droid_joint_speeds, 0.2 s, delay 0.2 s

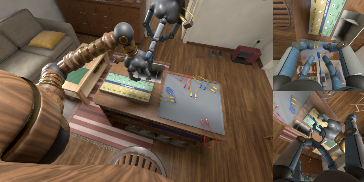R joints 22 104 -74 100 109 -88 -9, 598 97 502, 0 26 -97, -1 97 26, 0, tips 0 -7 164, 124 0 174, 0 8 164, -129 0 171. L joints 54 64 -75 132 74 -99 -52, 561 133 286, 17 -28 -95, 55 82 -14, 50, tips 0 35 179, 35 0 179, 0 -35 179, -35 0 179. Torso joints 379. Base. Camera 105 24 811, 52 17 -83, 31 -95 0

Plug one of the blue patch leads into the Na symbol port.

[0.00, 0.00, 0.00, 0.00, 0.00, 0.00, 0.00, 1.00, 0.000, 0.000, 0.000, 0.000, 0.000, 0.000, 0.000, 0.000, 0.000, 0.000, 0.000, 0.000, 0.00, 0.00, 0.00, 0.00, 0.00, 0.00, 0.00, 0.74, 0.000, 0.000, 0.000, 0.000, 0.000, 0.000, 0.000, 0.000, 0.000, 0.000, 0.000, 0.000, 0.000, 0.000, 0.000, 0.00]
